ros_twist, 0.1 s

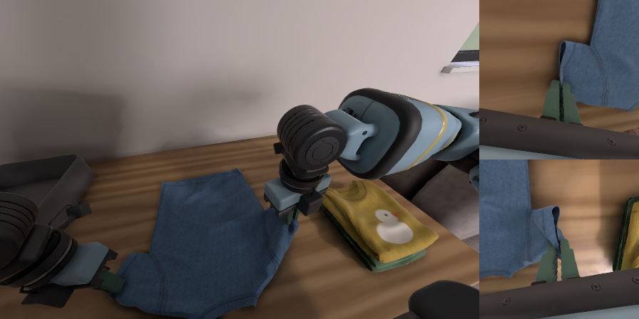R 405 -186 846, 1 -9 -100, 17 -98 9, 7. L 395 185 787, -6 -23 -97, -25 -94 23, 3. Base. Head -16 38. Camera 242 -23 1167, 76 -21 -62, -27 -96 0

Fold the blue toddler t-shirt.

right_twist: {linear: {x: -0.003, y: 0.124, z: 0.077}, angular: {x: -0.11, y: -0.01, z: -0.28}}
right_gripper: {position: 0.008}
left_twist: {linear: {x: -0.001, y: 0.004, z: 0.003}, angular: {x: -0.36, y: 0.11, z: 0.00}}
left_gripper: {position: 0.001}
cmd_vel: {linear: {x: 0.000, y: 0.000}, angular: {z: 0.00}}
head: {pan: 0.00, tilt: 0.00}
